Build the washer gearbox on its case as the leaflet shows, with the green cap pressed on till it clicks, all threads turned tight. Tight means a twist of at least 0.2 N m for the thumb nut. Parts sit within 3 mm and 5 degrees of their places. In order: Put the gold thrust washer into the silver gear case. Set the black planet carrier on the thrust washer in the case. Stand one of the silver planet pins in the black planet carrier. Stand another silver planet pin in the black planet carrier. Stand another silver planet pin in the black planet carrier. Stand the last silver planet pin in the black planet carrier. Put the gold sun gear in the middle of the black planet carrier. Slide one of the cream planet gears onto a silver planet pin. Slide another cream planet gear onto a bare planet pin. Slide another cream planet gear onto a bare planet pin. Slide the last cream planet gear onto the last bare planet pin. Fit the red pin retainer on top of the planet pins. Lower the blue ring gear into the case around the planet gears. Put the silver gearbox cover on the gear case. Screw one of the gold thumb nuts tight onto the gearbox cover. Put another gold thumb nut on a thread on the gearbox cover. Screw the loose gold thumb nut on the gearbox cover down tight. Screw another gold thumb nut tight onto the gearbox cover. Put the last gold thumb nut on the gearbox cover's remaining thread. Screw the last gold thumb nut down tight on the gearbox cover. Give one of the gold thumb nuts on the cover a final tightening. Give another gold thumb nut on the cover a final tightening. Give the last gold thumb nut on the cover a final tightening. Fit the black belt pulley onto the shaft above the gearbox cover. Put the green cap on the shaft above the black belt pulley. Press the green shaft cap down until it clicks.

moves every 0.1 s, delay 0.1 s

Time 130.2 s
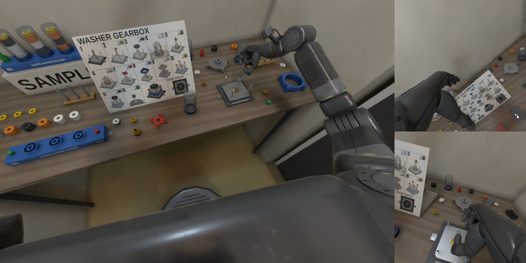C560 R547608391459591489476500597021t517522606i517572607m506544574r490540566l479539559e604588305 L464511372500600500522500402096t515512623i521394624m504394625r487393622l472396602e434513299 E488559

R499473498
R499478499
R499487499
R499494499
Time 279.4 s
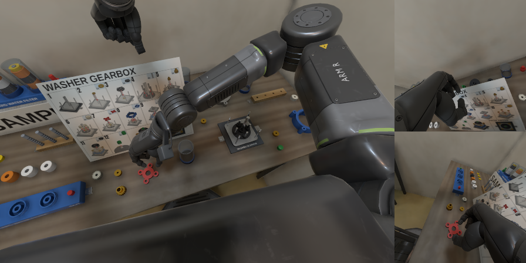C560 R462616286503596473400501495016t515525624i515568626m506544575r490540566l479539559e553547334 L462558344501600500561500421006t517468606i518438608m506456575r490460566l478461559e407511287 E488559

R447524474498495501500
R453521478498496500500e454536486
R464516483499497500500e469540486
R475511488499498500500e481537488
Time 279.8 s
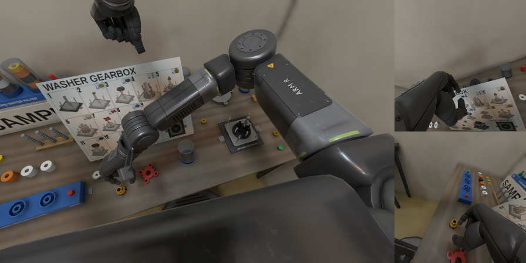C560 R442625275504595470401501487016t515525624i515568626m506544575r490540566l479539559e530557330 L462558344501600500561500421006t517468606i518438608m506456575r490460566l478461559e407511287 E488559

R488506494e492521493
hold
hold
R501499500
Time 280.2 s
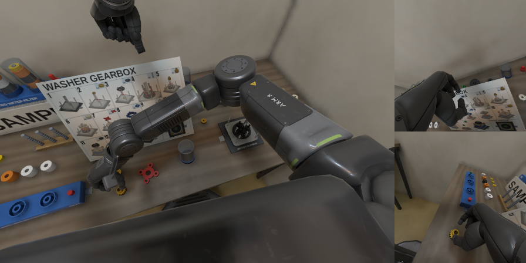C560 R435628272505595469401501485016t515525624i515568626m506544575r490540566l479539559e525567326 L462558344501600500561500421006t517468606i518438608m506456575r490460566l478461559e407511287 E488559

hold
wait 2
R502499500 L503499499
R503498500
hold
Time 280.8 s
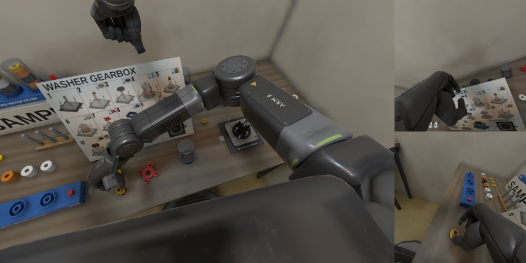C560 R435628272505595470401501485016t515525624i515568626m506544575r490540566l479539559e525567326 L462558344501600500561500421006t517468606i518438608m506456575r490460566l478461559e407511287 E488559

hold
hold
R501504499e502508499
R501508499e502515497
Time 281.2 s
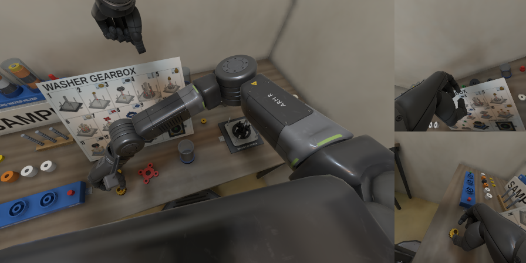C560 R435628272505595470401501485016t515525624i515568626m506544575r490540566l479539559e525567327 L462558344501600500561500421006t517468606i518438608m506456575r490460566l478461559e407511287 E488559

R501513499e504524495
R501514499500500501500e505526494
R501514499e505525494
R501511500e504519495
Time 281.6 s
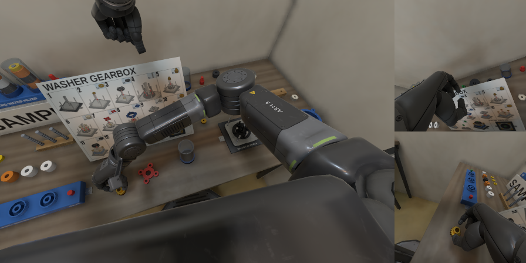C560 R435632272505595470401501485016t515525624i515568626m506544575r490540566l479539559e527574325 L462558344501600500561500421006t517468606i518438608m506456575r490460566l478461559e407511287 E488559

Re502511497
R501502500
hold
hold
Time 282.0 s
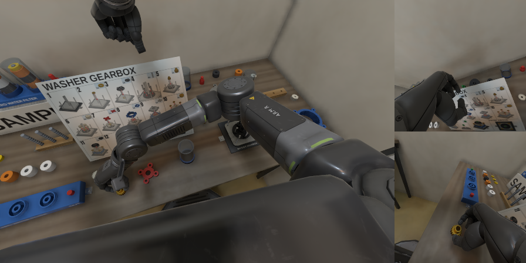C560 R435635272505595470401500485016t515525624i515568626m506544575r490540566l479539559e528579324 L462558344501600500561500421006t517468606i518438608m506456575r490460566l478461559e407511287 E488559

Rt500505500i500494500
Re501505498
Ri500494500
Rt500504500i501493500
Ri501493500
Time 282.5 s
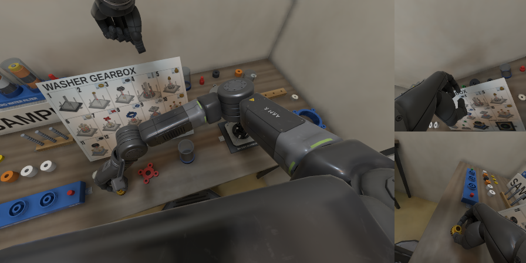C560 R435635272505595470401500485008t515530624i515562626m506543575r490540566l479539559e528581323 L462558344501600500561500421006t517468606i518438608m506456575r490460566l478461559e407511287 E488559

Rt500499500i500497499
Rt501504499i501494498m500500499
Rt501508498i501492497m501500497r500500497l500500497
Rt501509498i501493498l501500497 L502498498
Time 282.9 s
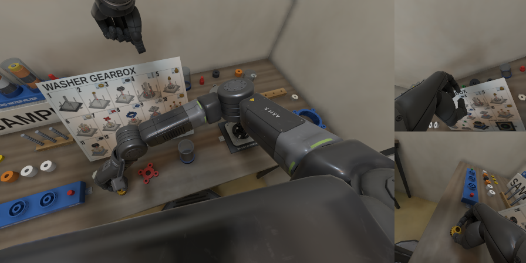C560 R435635272505595470401500485006t515530624i516559626m506544574r490540566l479539559e528581323 L462558344501600500561500421006t517468606i518438608m506456575r490460566l478461559e407511287 E488559

Rt500509498i501493498m500500497r500500497
Rm500500497r500500497l501501498
Rm500500497l500500498
Rm500500497r500500497l500500498
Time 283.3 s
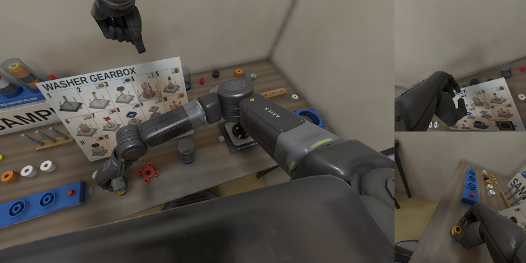C560 R435635272505595470401500485006t515531624i516559626m506544570r490540561l479540555e528581323 L462558344501600500561500421006t517468606i518438608m506456575r490460566l478461559e407511287 E488559

R501498499
R503490500t501507498m500500497r500501498l500501498e504505499
R506481502e508506500
R517474507500502500500e519501506
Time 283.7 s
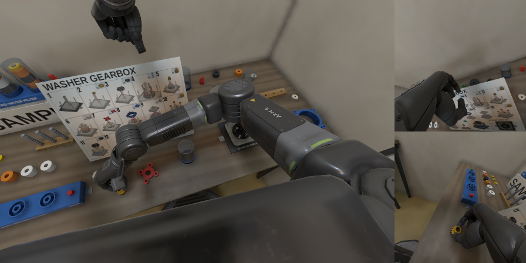C560 R436634272505595470401500485006t515531624i516559626m507544567r490540559l478540553e528581323 L462558344501600500561500421006t517468606i518438608m506456575r490460566l478461559e407511287 E488559

R529472514500504500500t502508498m500501498r500501499l500501499
R543471522500506500500
R551469526500506500500
R557469528500507500500
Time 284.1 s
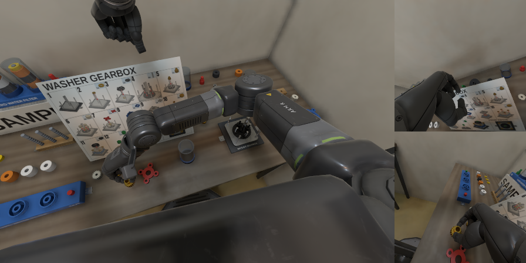C560 R445625277503595470401500490006t515531624i516559626m507545565r490541558l478541552e539580327 L462558344501600500561500421006t517468606i518438608m506456575r490460566l478461559e407511287 E488559

R558468529500507500500 L501499499
R559468529499507500500
R558468529499507499500e569474496
R560472529500508499500e571474489
